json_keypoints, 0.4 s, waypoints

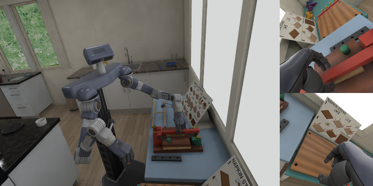R 414 -359 242, 0 0 -100, 99 17 0, 18, tips 15 24 125, 16 69 125, 7 44 74, -10 40 66, -22 39 59. L 547 86 116, 0 0 -100, -46 89 0, 36, tips 15 -21 124, 24 -72 125, 6 -72 125, -10 -40 62, -22 -40 56. Base. Camera 820 -789 887, -48 76 -43, 87 47 -13
{"right": {"points": [414.3, -358.6, 362.2, 395.5, -362.2, 242.2, 432.8, -355.7, 242.2], "thumb": [15.0, 23.6, 124.8], "index": [15.6, 69.1, 125.4], "middle": [6.6, 43.8, 73.8], "ring": [-9.9, 40.0, 65.7], "little": [-21.6, 39.1, 59.0]}, "left": {"points": [546.6, 86.5, 235.7, 533.7, 110.8, 115.7, 559.3, 61.2, 115.8], "thumb": [14.8, -21.1, 124.2], "index": [23.6, -71.8, 125.2], "middle": [6.2, -72.1, 125.4], "ring": [-9.9, -40.3, 61.6], "little": [-21.8, -39.6, 56.3]}, "base": [0.0, 0.0, 0.000]}

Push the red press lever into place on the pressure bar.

{"right": {"points": [414.1, -358.5, 362.3, 395.5, -362.1, 242.3, 432.7, -355.7, 242.3], "thumb": [15.2, 22.8, 124.8], "index": [15.5, 69.0, 125.4], "middle": [6.5, 43.9, 73.9], "ring": [-9.9, 39.9, 65.7], "little": [-21.4, 39.1, 59.0]}, "left": {"points": [546.7, 86.5, 269.0, 533.9, 110.7, 148.9, 559.3, 61.4, 149.1], "thumb": [15.0, -20.8, 123.7], "index": [23.6, -71.9, 125.2], "middle": [6.2, -72.0, 124.9], "ring": [-9.9, -40.3, 64.2], "little": [-21.7, -40.1, 57.8]}, "base": [-0.1, 0.0, 0.000]}
